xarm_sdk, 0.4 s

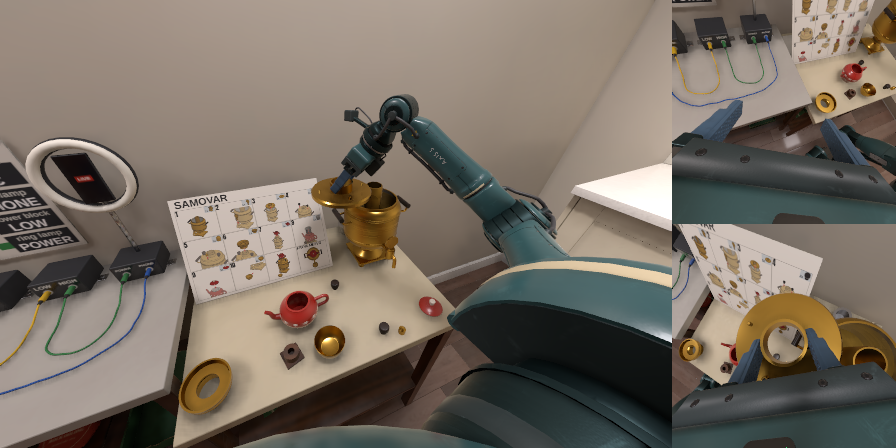R 537 -350 319, 50 28 -82, 47 -88 -1, 59. L 389 352 316, 53 -48 -70, -67 -74 0, 110. Base. Camera 103 -48 569, 68 -44 -58, -55 -84 0
right.set_servo_cartesian([536.6, -349.6, 319.3, -179.3, -34.7, 27.8])
right.set_gripper_position(458)
left.set_servo_cartesian([388.8, 352.5, 316.3, -179.9, -46.0, -42.1])
left.set_gripper_position(850)
base.move(0.0, 0.0, 0.0)

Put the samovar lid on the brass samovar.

right.set_servo_cartesian([541.2, -443.2, 329.0, -179.6, -34.8, 27.6])
right.set_gripper_position(381)
left.set_servo_cartesian([388.7, 352.6, 316.4, -179.9, -45.9, -42.2])
